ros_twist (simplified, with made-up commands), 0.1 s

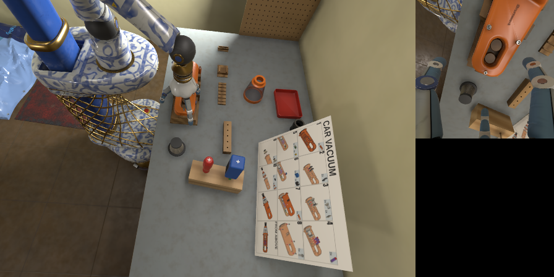R 379 -236 906, 0 -1 -100, 99 -12 0, 142, tips 0 -82 146, 71 41 147, -71 41 147. Base. Camera 433 -702 1582, 6 44 -90, 100 4 8

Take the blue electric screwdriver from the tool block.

twist: {linear: {x: 0.000, y: 0.000, z: 0.000}, angular: {x: 0.00, y: 0.00, z: 0.00}}
gripper: {position: 0.142}
thumb: {thumb_x: 0.000, thumb_y: 0.000, thumb_z: 0.000}
index: {index_x: 0.000, index_y: 0.000, index_z: 0.000}
middle: {middle_x: 0.000, middle_y: 0.000, middle_z: 0.000}
cmd_vel: {linear: {x: 0.000, y: -0.139}, angular: {z: 0.00}}
